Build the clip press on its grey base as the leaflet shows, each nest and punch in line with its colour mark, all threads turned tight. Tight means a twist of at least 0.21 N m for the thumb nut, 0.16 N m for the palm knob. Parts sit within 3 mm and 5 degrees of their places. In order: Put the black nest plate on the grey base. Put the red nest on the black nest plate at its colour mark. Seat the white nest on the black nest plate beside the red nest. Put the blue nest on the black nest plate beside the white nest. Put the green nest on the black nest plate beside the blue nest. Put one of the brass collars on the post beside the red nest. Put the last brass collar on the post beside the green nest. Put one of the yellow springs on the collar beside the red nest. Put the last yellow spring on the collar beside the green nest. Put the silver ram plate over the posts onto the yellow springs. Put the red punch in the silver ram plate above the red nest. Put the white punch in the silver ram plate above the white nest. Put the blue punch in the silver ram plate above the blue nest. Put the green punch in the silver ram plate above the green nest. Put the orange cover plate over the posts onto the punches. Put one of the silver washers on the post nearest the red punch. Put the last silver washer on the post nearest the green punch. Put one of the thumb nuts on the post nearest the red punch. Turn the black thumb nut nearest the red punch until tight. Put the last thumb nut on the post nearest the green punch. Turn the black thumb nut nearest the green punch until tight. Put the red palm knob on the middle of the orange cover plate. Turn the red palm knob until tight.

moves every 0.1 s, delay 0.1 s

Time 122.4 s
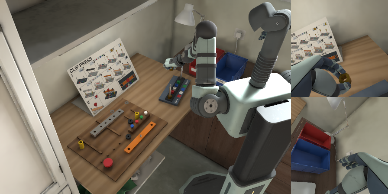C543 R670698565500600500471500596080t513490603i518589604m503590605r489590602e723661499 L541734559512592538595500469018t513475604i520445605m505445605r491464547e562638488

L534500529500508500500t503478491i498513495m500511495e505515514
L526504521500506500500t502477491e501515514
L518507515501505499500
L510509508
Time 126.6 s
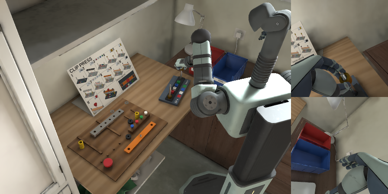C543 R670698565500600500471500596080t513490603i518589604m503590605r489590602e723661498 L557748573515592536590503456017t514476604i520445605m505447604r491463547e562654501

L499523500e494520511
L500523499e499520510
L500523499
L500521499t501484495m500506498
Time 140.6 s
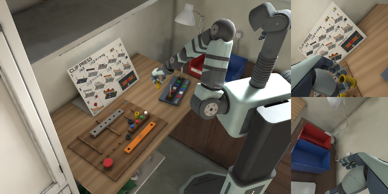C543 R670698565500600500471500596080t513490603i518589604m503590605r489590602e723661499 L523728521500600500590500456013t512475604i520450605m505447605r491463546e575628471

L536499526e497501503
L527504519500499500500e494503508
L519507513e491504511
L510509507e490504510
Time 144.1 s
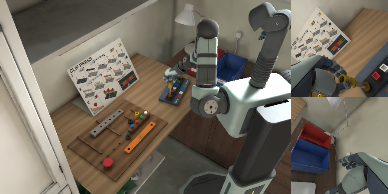C543 R670698565500600500471500596080t513490603i518589604m503590605r489590602e723661499 L536740531501600500590499456013t513475604i520450605m505447605r491463546e562633482

hold
L499502499
L499505499
L499511499
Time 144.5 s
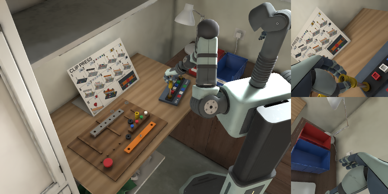C543 R670698565500600500471500596080t513490603i518589604m503590605r489590602e723661499 L536740531501600500590499456013t514474604i520449605m505448605r491463546e562633483

L500515499
L500519499
L500521499t501477490
L499520499
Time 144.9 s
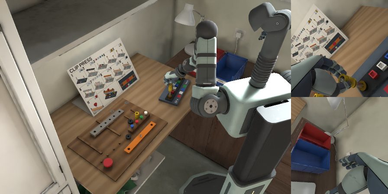C543 R670698565500600500471500596080t513490603i518589604m503590605r489590602e723661499 L536746531501600499590499456013t514474604i520449605m505448605r491463546e563637487

L499518499
L500515498e495512512
L500512498e492510509
L499507499e491507506
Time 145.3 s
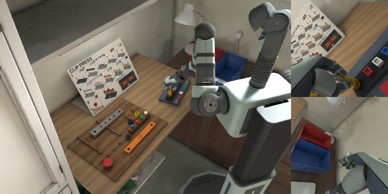C543 R670698565500600500471500596080t513490603i518589604m503590605r489590602e723661499 L536754531501600500590499456013t513474604i520449605m505447605r491463546e562643493

L499504499t501482494i498509497m500510496e492505504
Lt500494498i499503499m500503499
Lt500501500i500499500m500499500
hold
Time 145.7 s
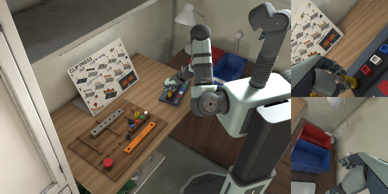C543 R670698565500600500471500596080t513490603i518589604m503590605r489590602e723661498 L536756531501600500590499456015t513476604i520449605m505447605r491463546e559645495

Li500499500m500499500
Lt500500499i500499500m500499500
Lt500502500i500497500m500497500
Lt500506500i500493500m500493499r500501502
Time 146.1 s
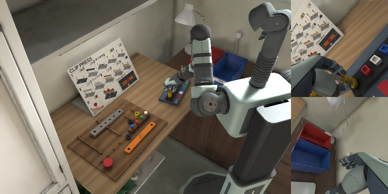C543 R670698565500600500471500596080t513490603i518589604m503590605r489590602e723661499 L536756531501600500590499456018t513477604i520447605m505445606r491463546e559645495

Lt500507500i500492500r500501504
Lt500505500m500496500r500501504
Lt500502500r500501505
Lr500501504
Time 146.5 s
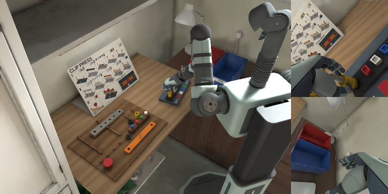C543 R670698565500600500471500596080t513490603i518589604m503590605r489590602e723661499 L536756531501600500590499456031t513483604i520440605m505439605r491465550e559645495

Lr500501504
hold
hold
L499492499
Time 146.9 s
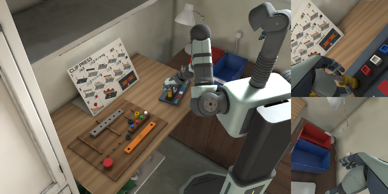C543 R670698565500600500471500596080t513490603i518589604m503590605r489590602e723661499 L536756531501600500590499457032t513483604i520439605m505438605r491466555e559645495

L499482499
L499468498
L499457497r500500501
L495456494500499500500
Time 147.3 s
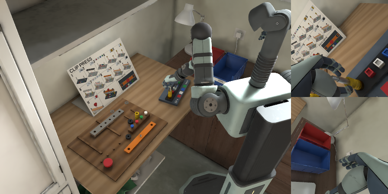C543 R670698565500600500471500596080t513490603i518589604m503590605r489590602e723661498 L536747531501600500590499456032t513483604i520439605m505438605r491466555e559636486

L489464490500498500500
L478482482500495500500
L468499475500492500500
L461512469500491500500
